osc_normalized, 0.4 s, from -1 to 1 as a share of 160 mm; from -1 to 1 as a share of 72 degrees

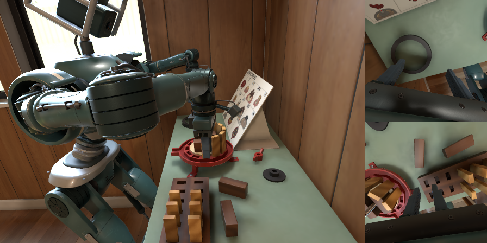R 392 -55 153, 1 1 -100, 0 -100 -1, 26. L 258 450 169, 1 -1 -100, -35 -94 1, 91. Base. Camera 487 -607 480, -26 89 -38, 97 24 -10

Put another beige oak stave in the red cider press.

[-0.080, -0.573, -0.132, -0.001, 0.004, 0.096, 0.53, 0.000, 0.000, 0.000, 0.000, 0.000, 0.000, -0.66, 0.000, 0.000, 0.000]
